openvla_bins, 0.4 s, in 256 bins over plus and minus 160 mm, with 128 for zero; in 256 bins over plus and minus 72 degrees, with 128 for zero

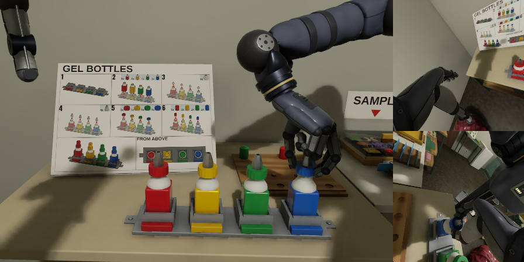R 199 61 549, -1 95 31, 82 19 -54, 29, tips 14 24 124, 24 68 125, 7 68 125, -10 40 60, -21 40 54. L -180 -64 278, -2 95 31, 75 22 -62, 96, tips 15 12 123, 21 -106 124, 4 -106 125, -13 -107 122, -28 -104 102. Base. Camera 351, 2 -95 -31

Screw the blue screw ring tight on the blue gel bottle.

128 129 128 127 204 153 36 128 131 127 128 127 128 128 127 127 128 129 127 128 129 126 128 128 128 128 128 128 255 128 128 128 128 128 128 128 128 128 128 128 128 128 128 128 128 128 128
